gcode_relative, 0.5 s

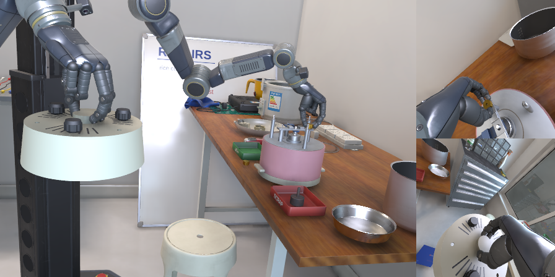R 408 -267 306, 0 0 -100, 99 15 0, 32, tips 15 24 124, 23 69 125, 6 71 125, -10 43 56, -22 42 51. L 511 526 186, -1 0 -100, -71 -71 0, 15, tips 16 -33 124, 23 -63 125, 6 -62 124, -10 -40 59, -21 -40 53. Base. Camera 927 -674 460, -53 80 -28, 81 58 9

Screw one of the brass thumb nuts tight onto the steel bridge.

T1 G91 G1 X0.0 Y0.0 Z0.0 A0.0 B0.0 C0.0 S16.6
T2 G91 G1 X-0.9 Y1.2 Z-0.5 A-0.4 B0.1 C-51.5 S0.0
T2 M100 (index) -0.1 1.0 -0.1
T2 M100 (ring) -0.9 -1.6 -2.1
T2 M100 (little) -0.5 -1.6 -1.8
